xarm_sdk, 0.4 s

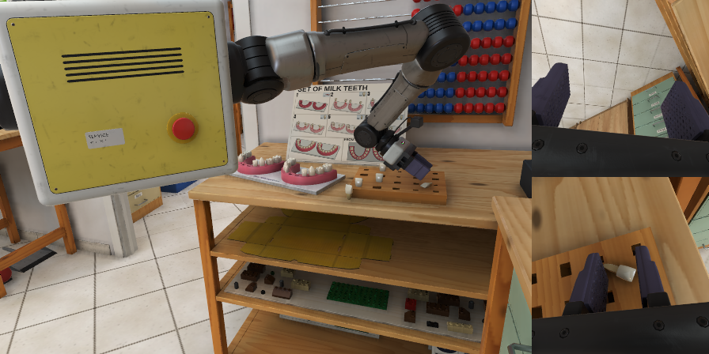R 88 -706 856, -63 -52 -57, -63 77 0, 31. L 449 15 1141, 0 0 -100, 0 -100 0, 94. Base. Camera -672 18 1196, 89 -32 -32, -36 -93 -6
right.set_servo_cartesian([87.8, -705.6, 856.5, -179.9, -55.0, -140.9])
right.set_gripper_position(280)
left.set_servo_cartesian([449.1, 15.3, 1140.7, 180.0, 0.0, 0.0])
left.set_gripper_position(850)
base.move(0.0, 0.0, 0.0)

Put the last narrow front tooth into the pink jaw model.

right.set_servo_cartesian([82.6, -699.8, 850.4, -179.0, -66.7, -97.8])
left.set_servo_cartesian([448.6, 15.3, 1140.3, 180.0, 0.0, 0.0])
